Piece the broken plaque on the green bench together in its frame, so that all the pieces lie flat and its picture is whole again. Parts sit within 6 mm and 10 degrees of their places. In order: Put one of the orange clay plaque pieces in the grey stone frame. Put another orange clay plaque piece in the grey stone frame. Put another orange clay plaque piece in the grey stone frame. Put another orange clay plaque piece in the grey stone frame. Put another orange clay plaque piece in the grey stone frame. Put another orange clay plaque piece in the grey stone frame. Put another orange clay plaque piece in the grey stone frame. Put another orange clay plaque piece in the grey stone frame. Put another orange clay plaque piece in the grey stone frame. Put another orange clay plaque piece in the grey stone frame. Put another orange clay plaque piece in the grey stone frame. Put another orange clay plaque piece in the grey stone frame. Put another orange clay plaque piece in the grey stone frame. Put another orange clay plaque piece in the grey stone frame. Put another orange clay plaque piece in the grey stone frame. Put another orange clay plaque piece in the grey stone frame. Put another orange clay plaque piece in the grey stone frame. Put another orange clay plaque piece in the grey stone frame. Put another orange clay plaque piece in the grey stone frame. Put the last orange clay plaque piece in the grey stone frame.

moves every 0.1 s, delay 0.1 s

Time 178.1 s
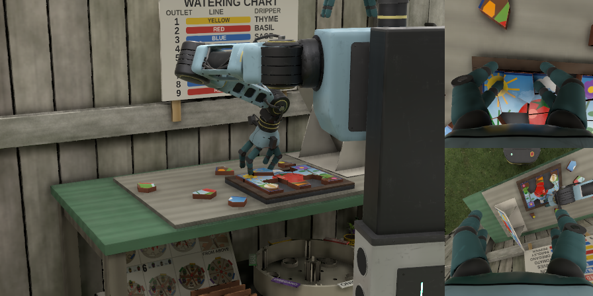C513 R586510692500600500401500486112t519434631i519566631m481566631r481434631e643479647 L525622705481593532586500551065t519541631i519459631m481465631r481534631e483539640

Lm500497500r500504501
Lm500496500r500505501
Lm500495500r500505500
Lr500505500
Lr500505500
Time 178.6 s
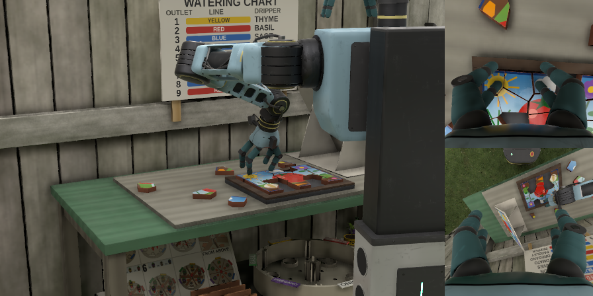C513 R586510692500600500401500486112t519434631i519566631m481566631r481434631e643479647 L525621705481593532586500551065t519541631i519459631m481461631r481538631e483539640

hold
Lr500503500
hold
L501498499r500502500
L501494499
L503489504r500501500
L508485512502500501500r500499500
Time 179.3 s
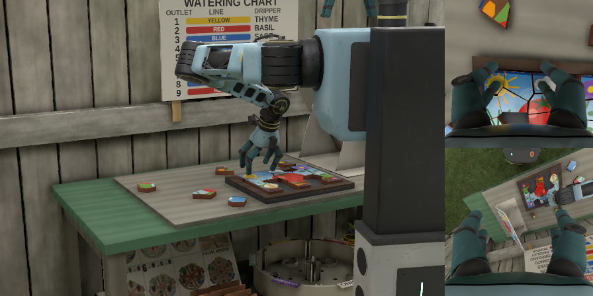C513 R586510692500600500401500486112t519434631i519566631m481566631r481434631e643479647 L525621705481593532586500551065t519541631i519459631m481459631r481543631e483538640

L516486528504500502500t500488500i500512500m500512500r500488500
L526491546506500503500
L535495560507500504500t500490500m500511500r500488500
L539497567508499505500i500505500m500505500r500495500
L539500566509499505500i500502500m500502500
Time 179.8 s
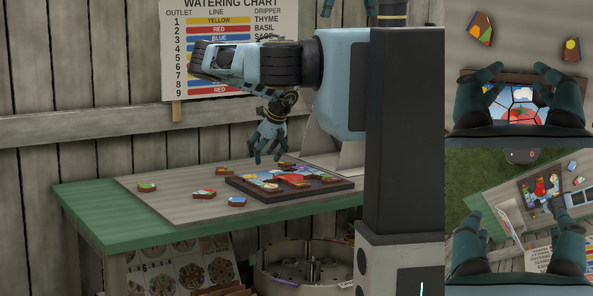C513 R586510692501600500401501486112t519434631i519566631m481566631r481434631e643479647 L534617722477590537586500551043t519529631i519470631m481470631r481531631e499540652

L537505562509500505500t500495499i500507499m500507499r500494499
L531509550508500504500t500499500i500501500m500501500r500498500
L522510536t500501500
L513509521505500501500
L506507510
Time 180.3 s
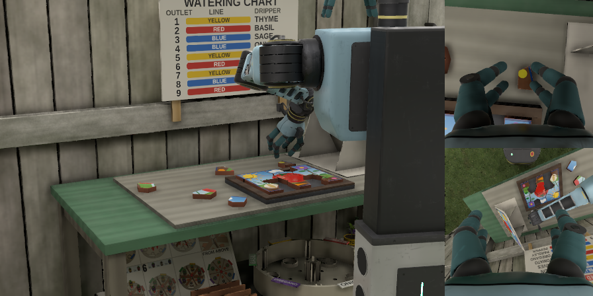C513 R586510693500600500401500486112t519434631i519566631m481566631r481434631e643479647 L547620745472585544585501553038t519528631i519473631m481473631r481528631e525548658

L502505503i500499500m500499500
hold
hold
hold
hold
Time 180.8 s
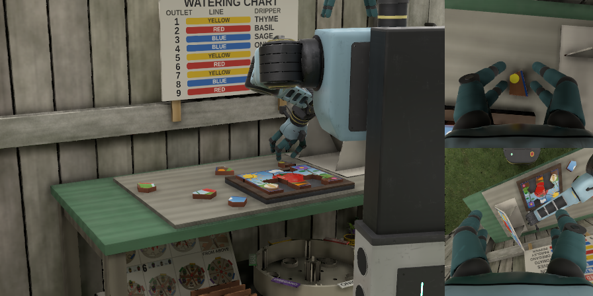C513 R586510692500600500401500486112t519434631i519566631m481566631r481434631e643479647 L548621747472584546585500552040t519528631i519472631m481472631r481528631e527549658

hold
L499499498
L499499497
hold
hold
hold
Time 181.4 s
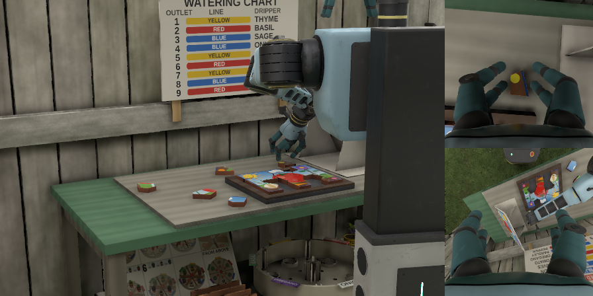C513 R586510692500600500401500486112t519434631i519566631m481566631r481434631e643479647 L548621746472584547585500552040t519528631i519472631m481472631r481528631e526549658

L499499498500496501500
L499500497500493501500
L500504496500494500500
L500509497
L500512498500499500500
L500512498t500495500i500505500m500505500r500495500
